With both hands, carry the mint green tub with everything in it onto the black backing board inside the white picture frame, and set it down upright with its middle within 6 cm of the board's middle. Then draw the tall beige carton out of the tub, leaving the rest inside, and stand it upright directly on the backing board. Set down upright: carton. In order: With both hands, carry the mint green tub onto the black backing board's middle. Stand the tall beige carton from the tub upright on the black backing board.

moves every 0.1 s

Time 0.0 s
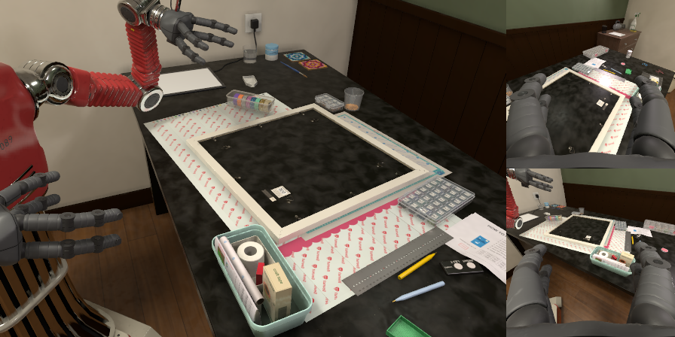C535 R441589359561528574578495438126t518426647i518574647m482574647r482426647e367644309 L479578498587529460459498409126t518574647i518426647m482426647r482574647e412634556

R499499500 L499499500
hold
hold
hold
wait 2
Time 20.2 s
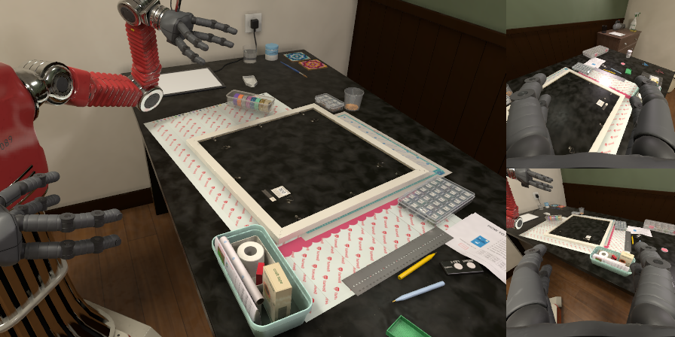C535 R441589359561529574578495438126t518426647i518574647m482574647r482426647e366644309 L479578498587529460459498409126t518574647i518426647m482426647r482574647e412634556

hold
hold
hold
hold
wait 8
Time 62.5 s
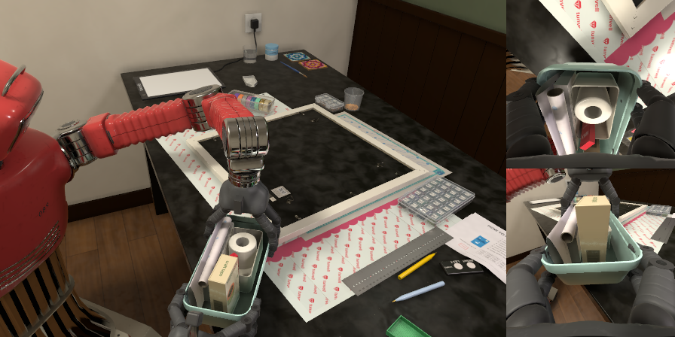C535 R486648364524523594597500475110t518438647i518564647m482559647r482445647e404677323 L496647402498600495597500476108t519560646i518436645m482437646r482559646e472611480

hold
hold
hold
hold
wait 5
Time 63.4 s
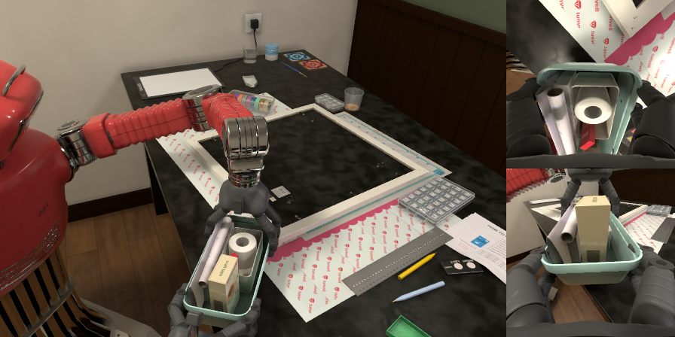C535 R486648364524523594597500475110t518438647i518564647m482559647r482445647e404677323 L496647402498600495597500476108t519560646i518436645m482437646r482559646e472611480

hold
hold
hold
hold
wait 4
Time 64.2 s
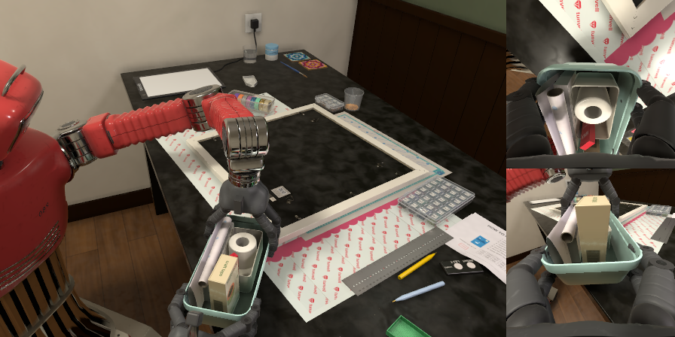C535 R486648364524523594597500475110t518438647i518564647m482559647r482445647e404677323 L496647402498600495597500476108t519560646i518436645m482437646r482559646e472611480

hold
hold
hold
hold
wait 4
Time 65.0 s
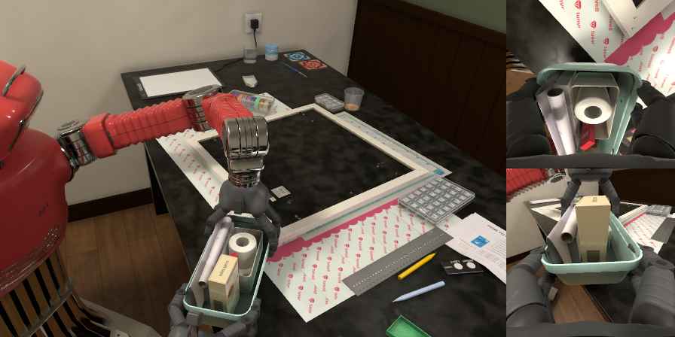C535 R486648364524523594597500475110t518438647i518564647m482559647r482445647e404677323 L496647402498600495597500476108t519560646i518436645m482437646r482559646e472611480

hold
hold
hold
hold
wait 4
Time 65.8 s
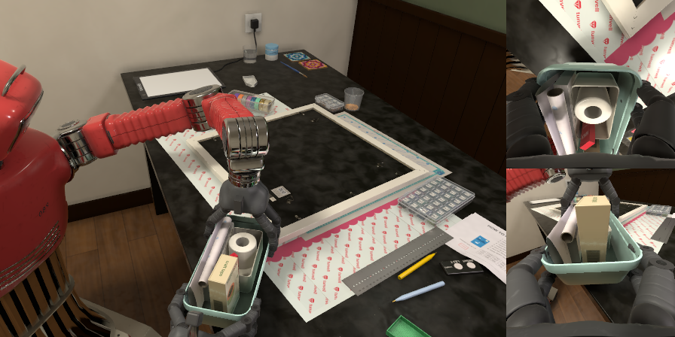C535 R486648364524523594597500475110t518438647i518564647m482559647r482445647e404677323 L496647402498600495597500476108t519560646i518436645m482437646r482559646e472611480

hold
hold
hold
hold
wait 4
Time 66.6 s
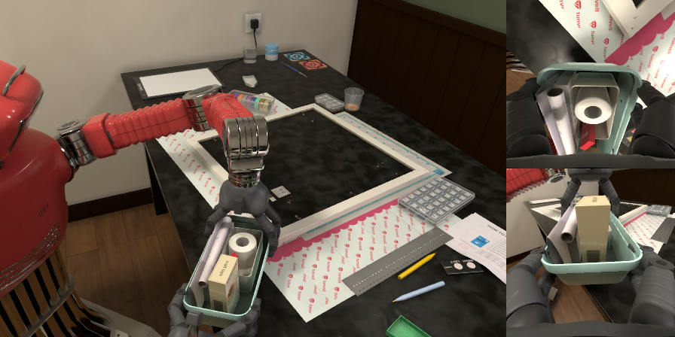C535 R486648364524523594597500475110t518438647i518564647m482559647r482445647e404677323 L496647402498600495597500476108t519560646i518436645m482437646r482559646e472611480

hold
hold
hold
hold
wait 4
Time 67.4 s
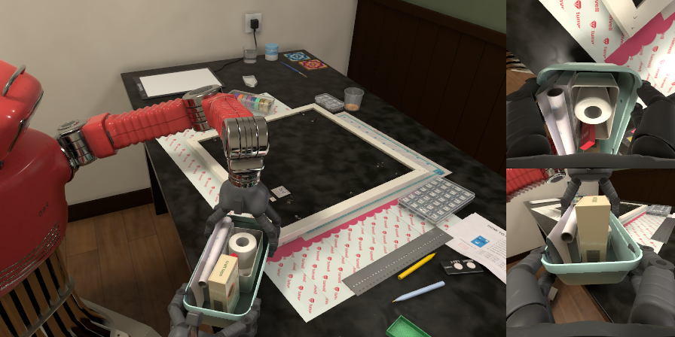C535 R486648364524523594597500475110t518438647i518564647m482559647r482445647e404677323 L496647402498600495597500476108t519560646i518436645m482437646r482559646e472611480

hold
hold
hold
hold
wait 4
